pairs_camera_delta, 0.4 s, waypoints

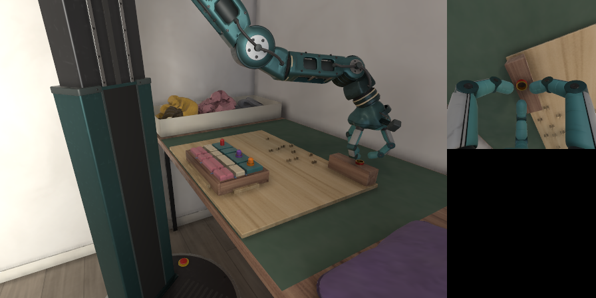R 390 23 715, 1 93 38, -92 -14 37, 30, tips 0 -24 136, 20 12 137, -20 12 136. Base. Camera 374, -2 -93 -37

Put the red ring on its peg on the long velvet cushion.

position x=+0 y=+22 z=+8 rotation rx=+0.2 ry=+0.2 rz=-0.5 grip=+1 thumb thumb_x=+0 thumb_y=+1 thumb_z=-1 index index_x=+0 index_y=+0 index_z=-1 middle middle_x=+0 middle_y=+0 middle_z=+0 | base forward=+0 left=+0 turn_left=+0.0
